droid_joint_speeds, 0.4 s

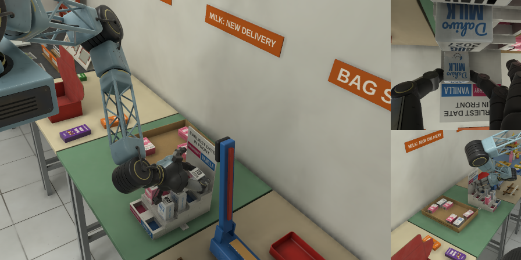R joints -34 106 -34 123 17 -92 -35, 583 -125 166, 89 -3 -46, 6 100 3, 42, tips 0 -34 175, 30 104 172, 0 32 179, -30 104 172. Torso joints 893. Camera -39 -698 925, 59 57 -57, 73 -67 8

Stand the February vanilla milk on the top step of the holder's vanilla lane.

[-0.01, -0.07, -0.11, -0.02, -0.31, 0.25, 0.07, 0.82, 0.000, 0.000, 0.000, 0.000, 0.000, 0.000, 0.000, 0.000, 0.000, 0.000, 0.000, 0.000, 0.000]
